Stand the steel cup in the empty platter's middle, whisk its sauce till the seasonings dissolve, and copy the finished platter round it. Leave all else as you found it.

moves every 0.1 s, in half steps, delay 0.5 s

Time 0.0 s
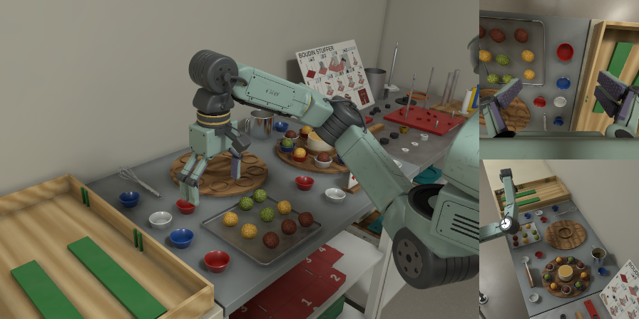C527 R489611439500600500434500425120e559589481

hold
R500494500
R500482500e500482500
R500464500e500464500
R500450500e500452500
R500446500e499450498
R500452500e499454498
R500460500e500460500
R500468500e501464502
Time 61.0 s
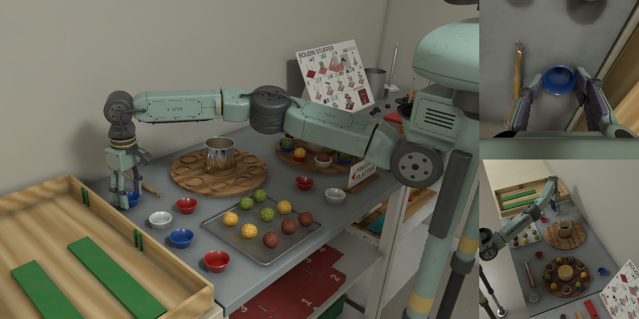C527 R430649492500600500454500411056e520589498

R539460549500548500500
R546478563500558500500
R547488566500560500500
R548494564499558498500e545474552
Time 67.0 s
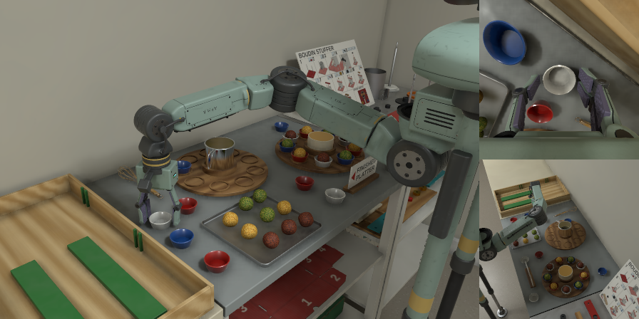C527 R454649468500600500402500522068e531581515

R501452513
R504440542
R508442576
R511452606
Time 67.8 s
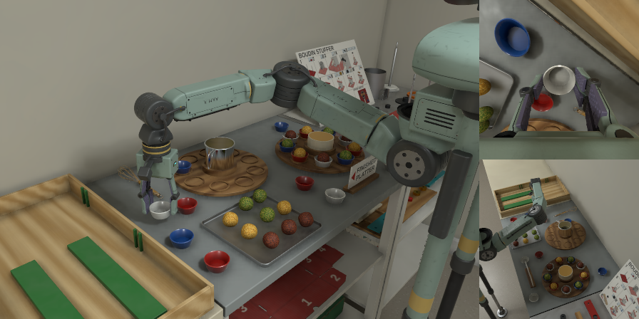C527 R455641472500600500402500522054e533577517

R512470623
R512470625
R512472623
R511484614
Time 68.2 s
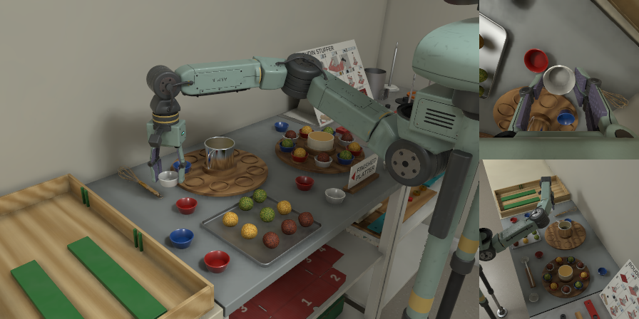C527 R457633493500600500402500522054e542575526

R509500605
R506532582
R507558562
R504566542
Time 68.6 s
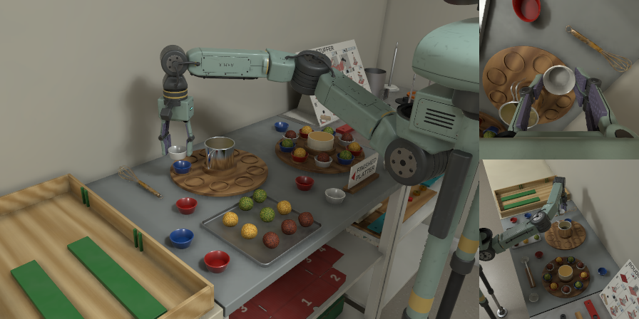C527 R460626523500600499402500522054e549574531

R503556530
R500538516
R500520506
hold
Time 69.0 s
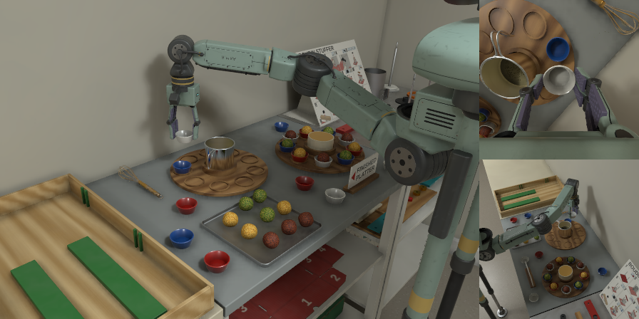C527 R461626544500600499402500522054e550577533

hold
hold
hold
hold
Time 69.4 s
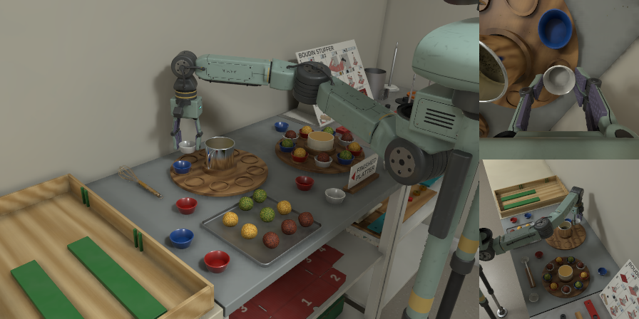C527 R462638551500600499402500522054e551583536

R500498498
hold
hold
hold
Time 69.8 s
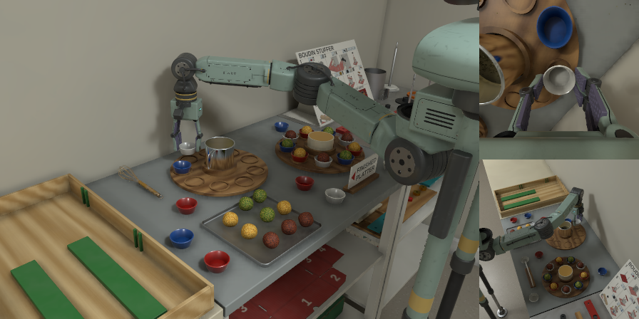C527 R462639551500600500402500522054e551583536

R500502500
R502516500
R502530500
R501532502
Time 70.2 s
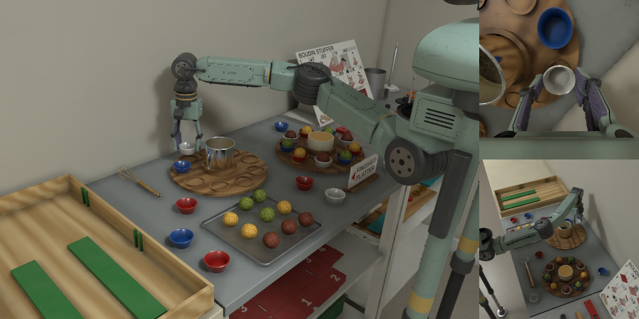C527 R462638551500600500402500522054e551583536

R501524502
R500516500
R500508500500500500510
hold
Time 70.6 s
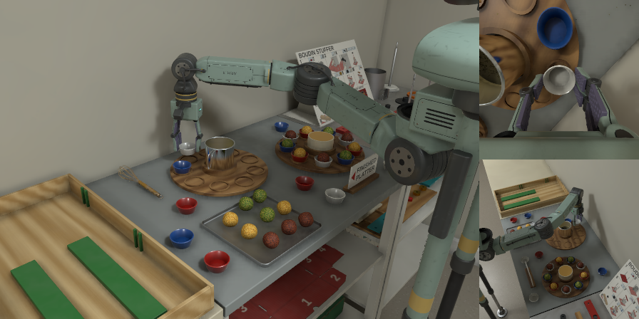C527 R462640551500600500402500522054e551583536

R500500500
hold
R500496500
R503470503
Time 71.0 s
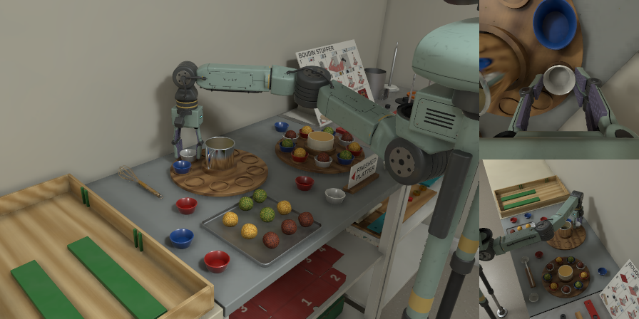C527 R463645551500600500402500522054e552586537

R510444509500500500506
R535436532
R562452557500500500500
R580474576
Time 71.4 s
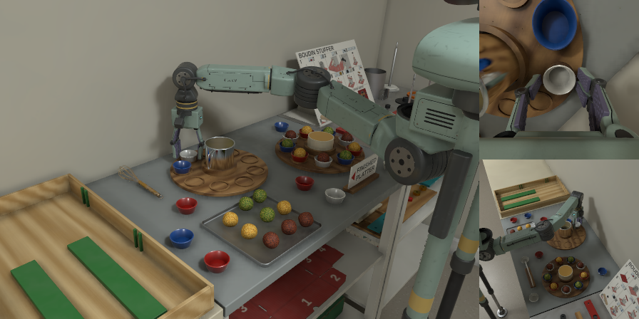C527 R463645551500600500402500522064e552586537

R588490584
R592498585
R594500585
R592500585e569494521
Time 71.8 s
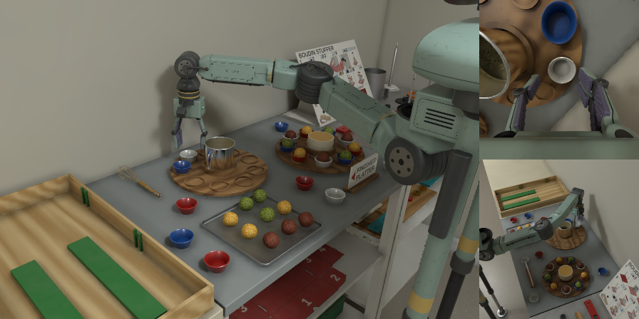C527 R466636554500600500402500522070e554582538

R592500585
R590500585
R591502583
R592502585
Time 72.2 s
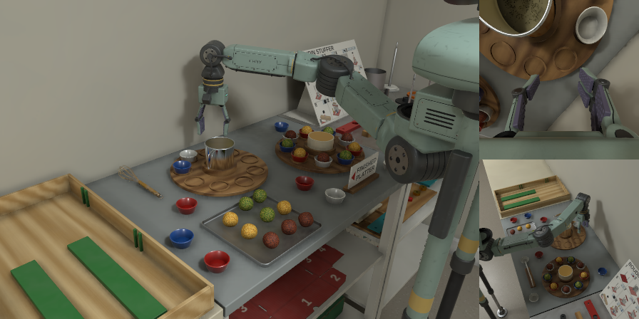C527 R484633571500600500402500522070e570579545

R592500585
R590500585
R587500582
R578500573
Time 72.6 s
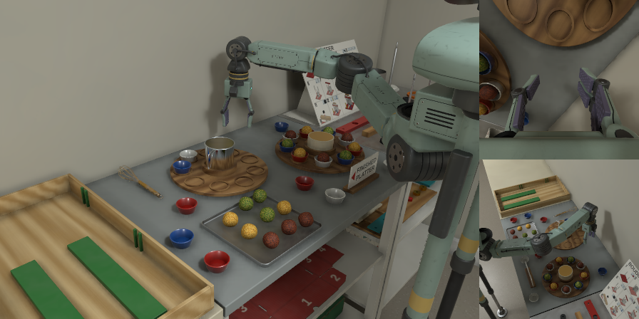C527 R503633589500600500402500522070e584579550

R572500566
R562502557
R552504548
R531506531
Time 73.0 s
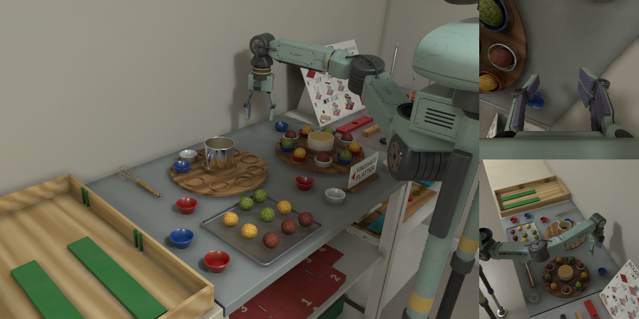C527 R522633607500600500402500522070e593581551

R515506514
R503504505
hold
hold
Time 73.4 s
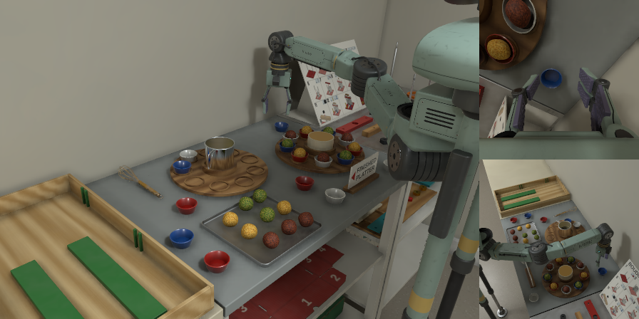C527 R538633621500600499402500522070e595583552

hold
R500522498
R501544496
R500556498
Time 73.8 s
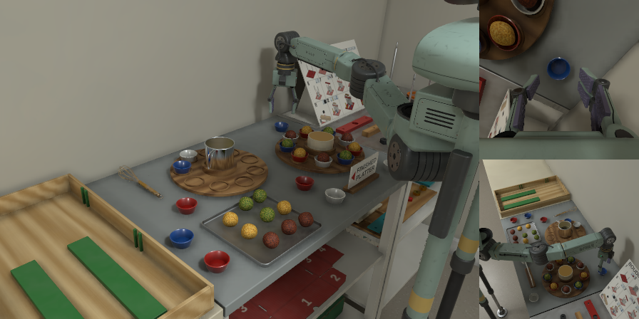C527 R542634626500600500402500522070e594584552

R500548500
R500538498
R500530500
R500522500
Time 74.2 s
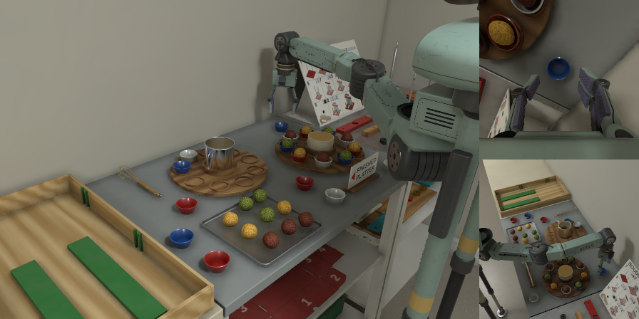C527 R542635626500600500402500522070e594584552

R500514500500500500483
R500506500
hold
hold
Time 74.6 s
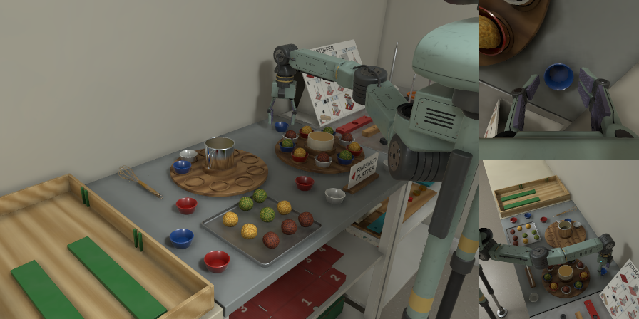C527 R542645625500600500402500522070e597589553

hold
hold
R500496500
R499476498
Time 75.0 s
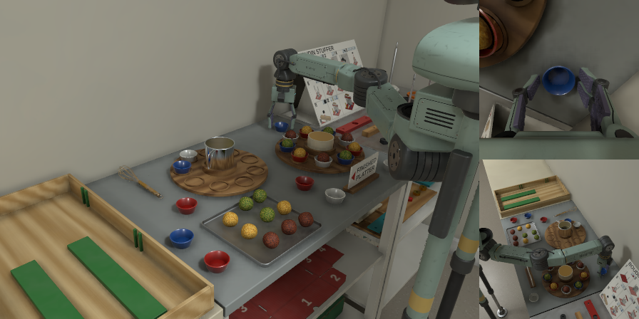C527 R542649625500600500402500522066e598591554

R492456490
R473448466
R453456441
R438472418
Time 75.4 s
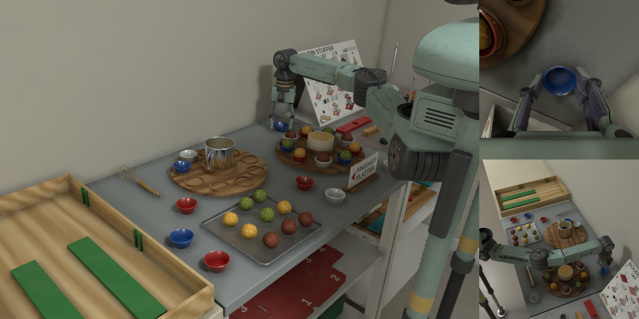C527 R542649625500600500402500522054e598591554

R428486408
R423494402
R422496402e487478493
R425496403e479482495
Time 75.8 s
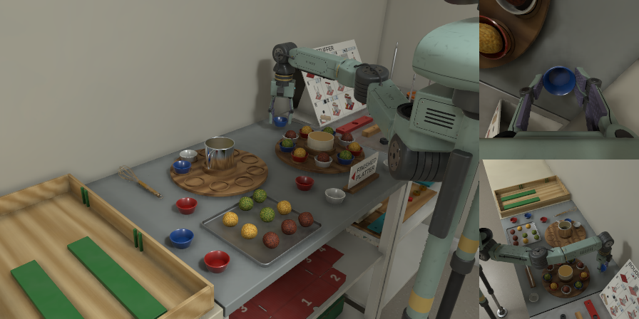C527 R540642622500600500402500522054e598587553

R423496402e470488495
R426496407
R433496415
R442496426
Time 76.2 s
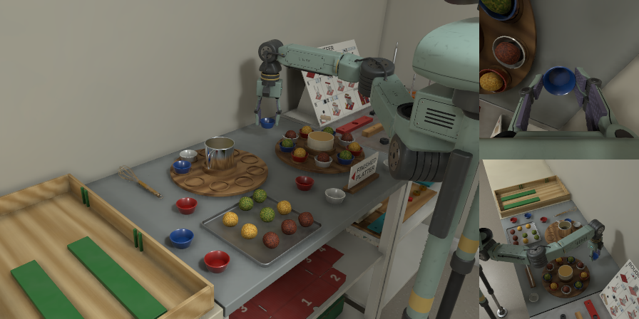C527 R526638603500600500402500522054e600582552

R449498433
R456504444
R464506454
R478510472
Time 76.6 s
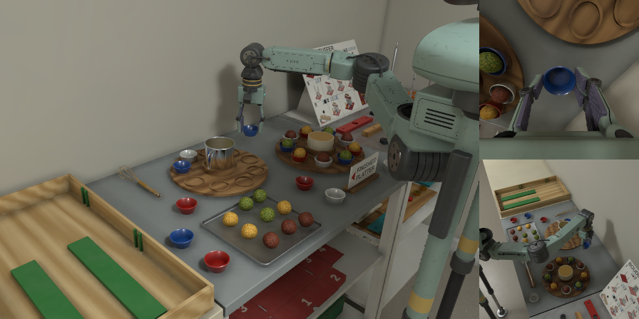C527 R510637583500600501402500522054e594579551

R490510489
hold
hold
hold
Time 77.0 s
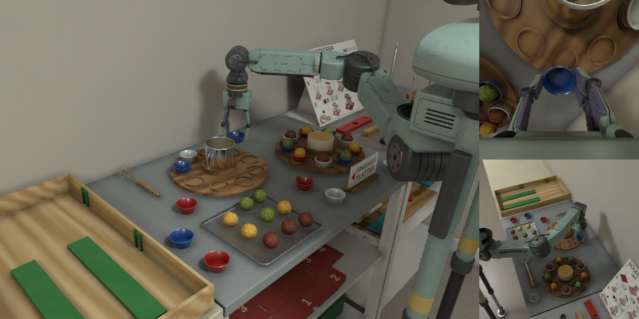C527 R500637570500600500402500522054e587578550

hold
R500500500
hold
hold
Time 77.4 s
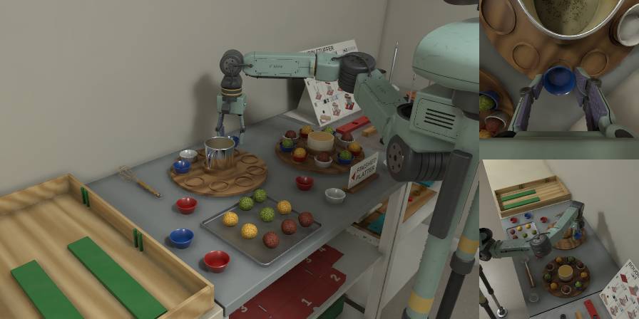C527 R496639565500600500402500522054e585578549

R500516500
R502530500
R501534502
R500524502
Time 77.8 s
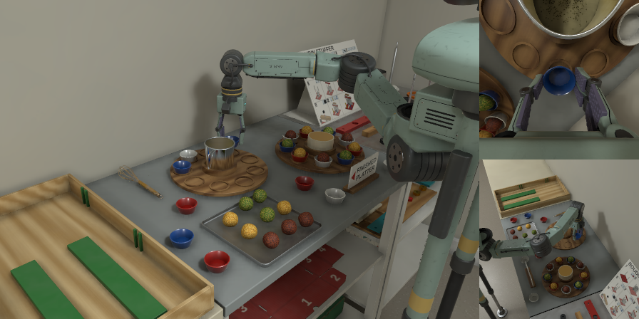C527 R496638565500600500402500522054e585578549

R500514500
R500508500500500500510
hold
hold
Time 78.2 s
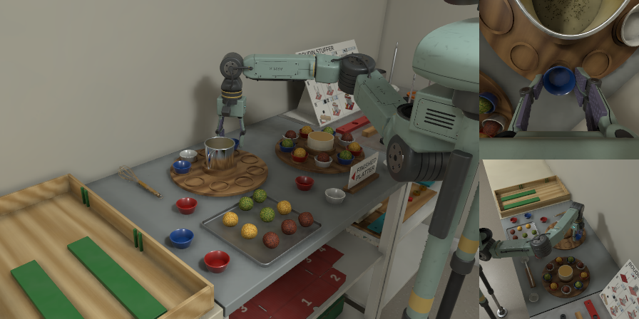C527 R496642565500600500402500522054e585580550

hold
hold
hold
hold
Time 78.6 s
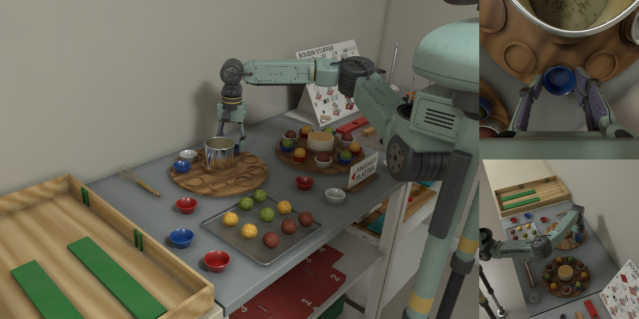C527 R496645565500600500402500522054e585582550

hold
R500494498
R499468496
R498436491500500500506
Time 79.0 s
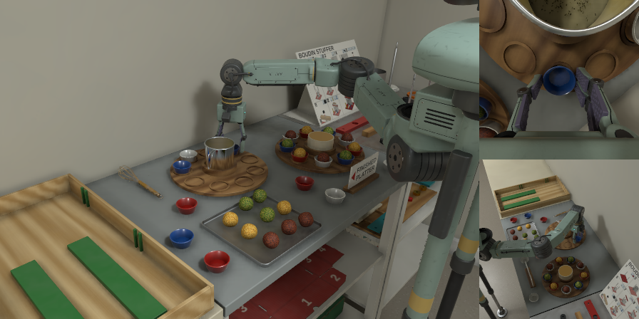C527 R496646565500600500402500522063e585582550

R494408476
R489400454
R482418423
R476442399500500500500
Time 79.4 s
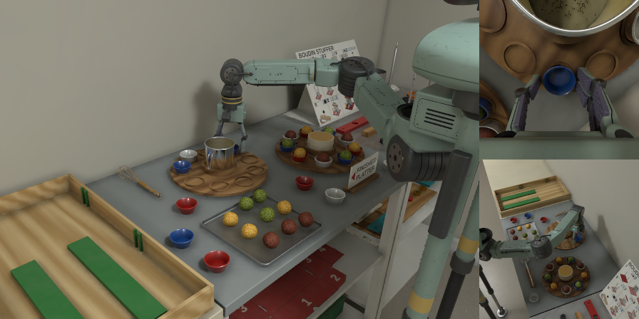C527 R496645565500600500402500522064e585581550

R472470382e474490489
R473490378e467506494
R472500375e460498488
R470500373
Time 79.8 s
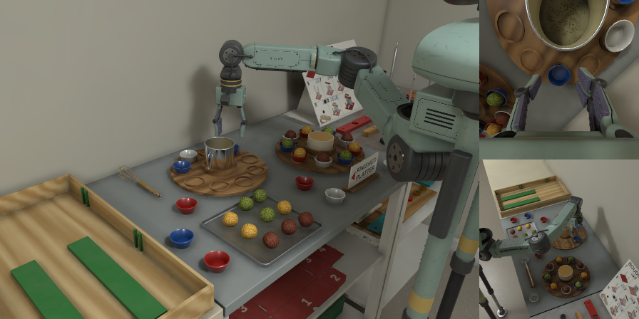C527 R495628560500600500402500522064e584573548

R470502373e445500480
R470506373e436520482
R471512377e434518477
R472518375
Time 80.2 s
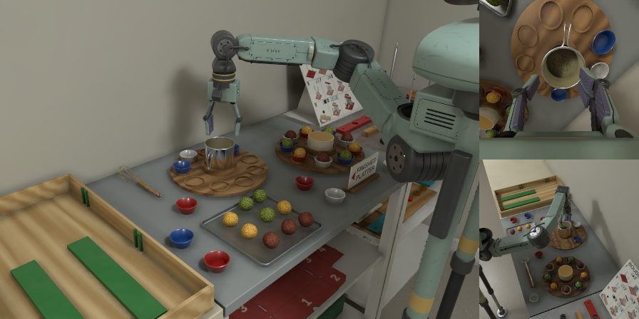C527 R489620537500600500402500522070e579570545

R472520375
R472522375
R471522379
R472522384
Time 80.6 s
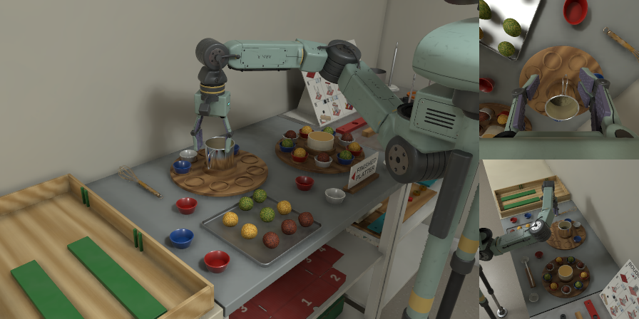C527 R483621510500600500402500522070e567570541

R474522390
R479520404
R482522417
R484524432
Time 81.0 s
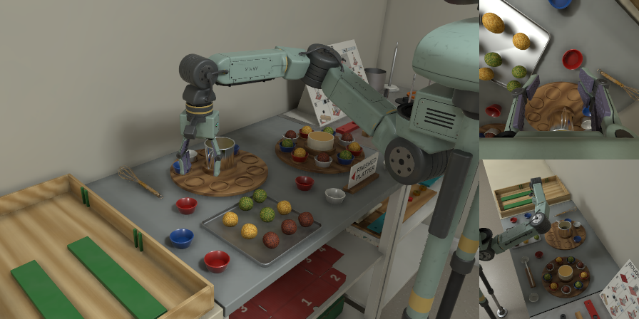C527 R478624487500600500402500522070e553570532

R489522460
R496514484
hold
hold
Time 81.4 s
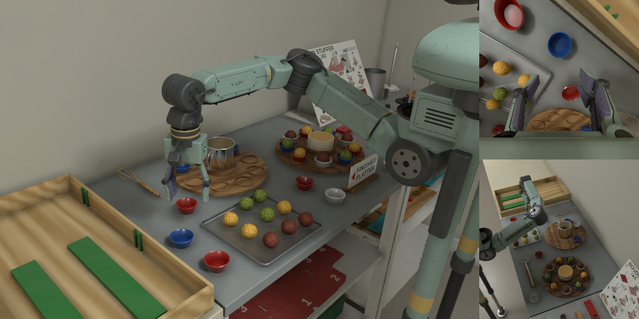C527 R472629460500600500402500522070e539571520

R500500500
hold
R500504500
R500522500
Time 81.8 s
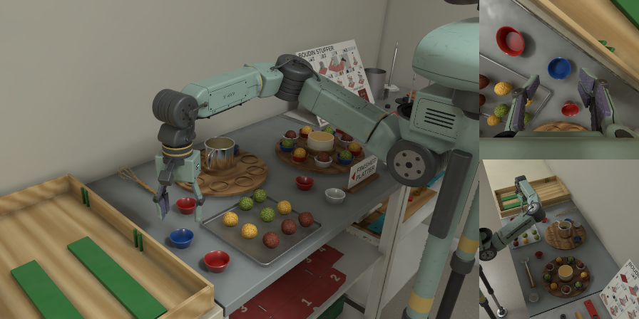C527 R470634450500600500402500522070e533573515

R500542502
R498550501
R500548500
R500540500
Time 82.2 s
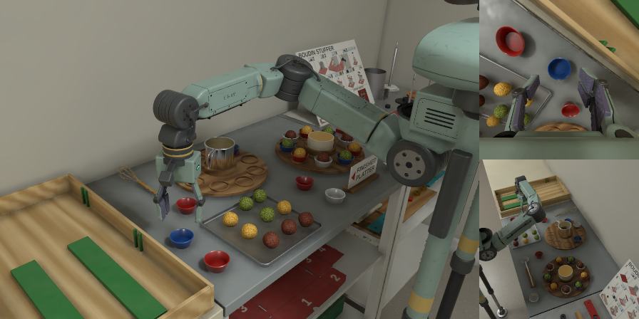C527 R470634450500600500402500522070e533574515

R500532500
R500522500
R500512500500500500482
R500504500
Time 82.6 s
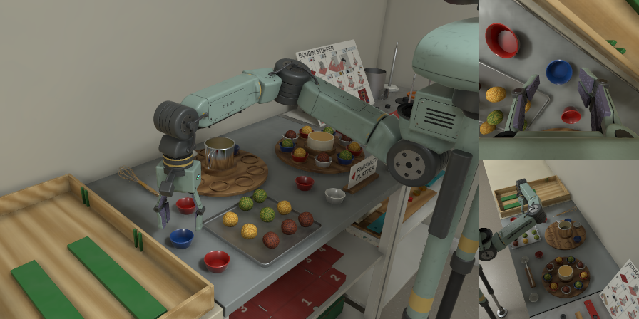C527 R469641451500600500402500522070e532577515

hold
hold
hold
hold
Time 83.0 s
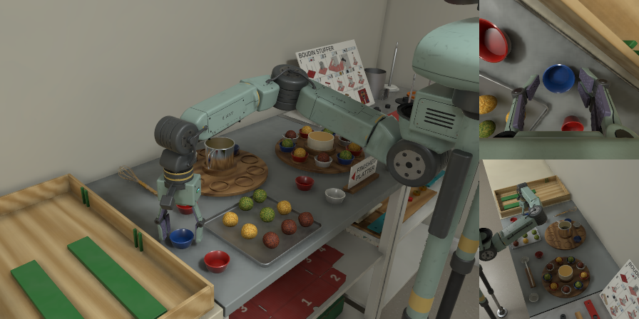C527 R469648451500600500402500522070e532580516

R500496500
R501476502
R506454510500498500500
R519446538500496500500
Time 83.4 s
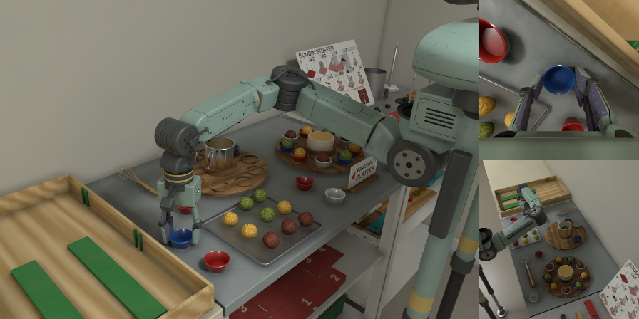C527 R469649451500600500402500522054e532581516

R537450567500492500500
R551466593500490500500
R557482603500488500500
R559492610500488500500
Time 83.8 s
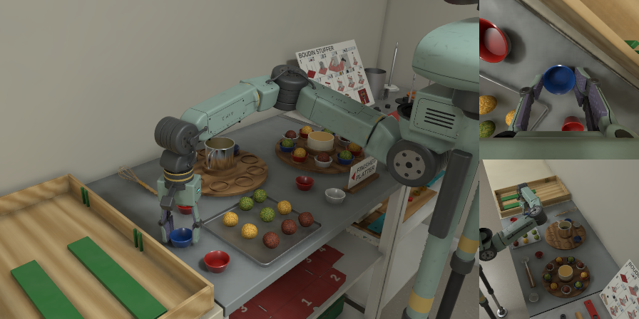C527 R470647451500600500402500522054e532580516

R561496610500488498500
R561498610500488498500
R558500607500488498500
R555500602500488498500
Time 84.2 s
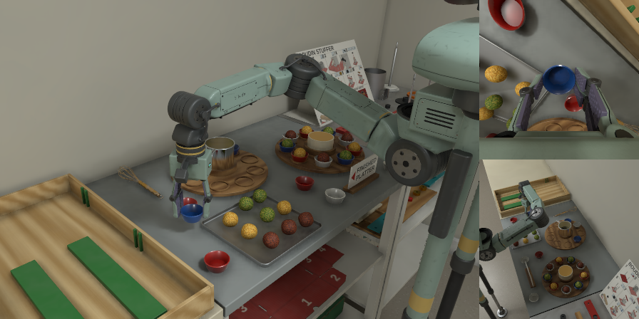C527 R476637463499600500401499517054e542575526

R552500596500488498500
R548502586500490498500
R541504576500492498500
R533506564502494500500
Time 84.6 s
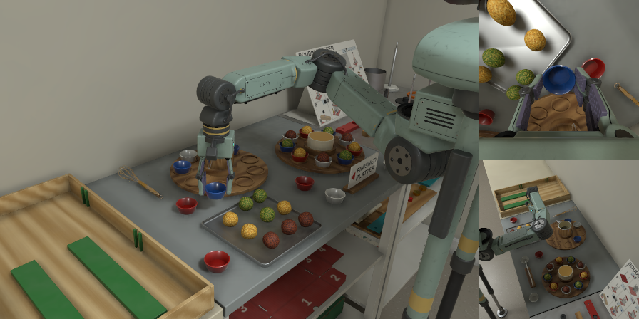C527 R489636487499600500400499508054e562575540

R527508550502494500500
R517510531
R509512515
hold
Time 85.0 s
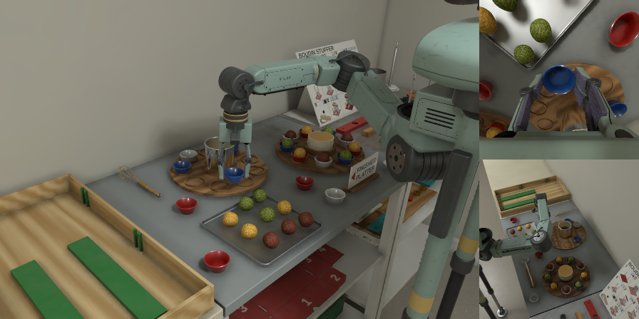C527 R500636507500600499400500500054e581578548

hold
hold
hold
hold
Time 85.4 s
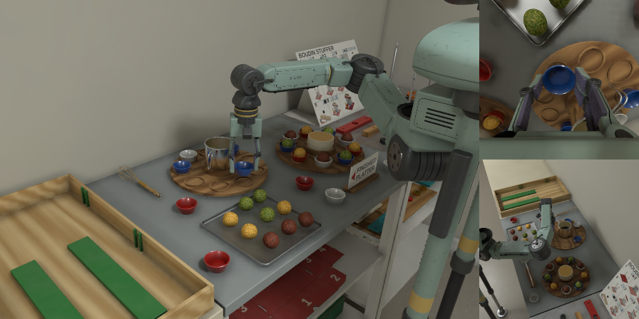C527 R506638518499600500400499495054e590580551

hold
R500516500
R502530500499502498500
R502532500
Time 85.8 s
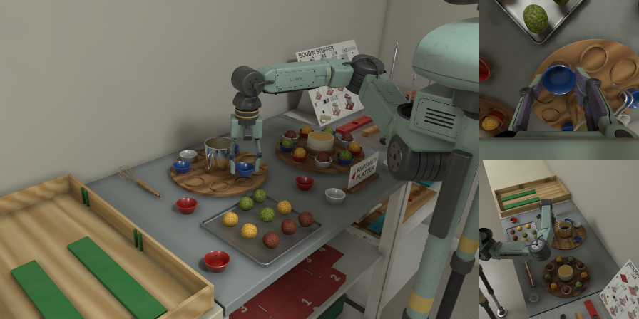C527 R506638518500600500400500495054e591580551

R501524502500500500500
R500516500
R500508500500500500510
hold
